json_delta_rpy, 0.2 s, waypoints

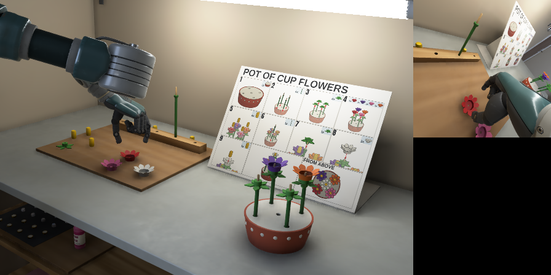R 458 -351 73, 0 -3 -100, 36 -93 2, 37, tips 14 11 124, 15 83 125, 6 44 74, -10 40 66, -21 39 59. Base. Camera -699 -898 543, 90 26 -34, 29 -96 3

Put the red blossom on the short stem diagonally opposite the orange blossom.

{"arm": {"position": {"x": 3.1, "y": 8.3, "z": -14.1}, "rotation": {"roll": 0.1, "pitch": 0.0, "yaw": 0.0}, "thumb": {"thumb_x": 0.1, "thumb_y": -0.3, "thumb_z": 0.0}, "index": {"index_x": 0.0, "index_y": 0.2, "index_z": 0.0}, "middle": {"middle_x": 0.0, "middle_y": 0.0, "middle_z": 0.1}, "ring": {"ring_x": 0.0, "ring_y": 0.0, "ring_z": 0.1}, "little": {"little_x": 0.8, "little_y": 0.1, "little_z": -0.9}}, "base": {"forward": -0.3, "left": -0.7, "turn_left": 0.0}}
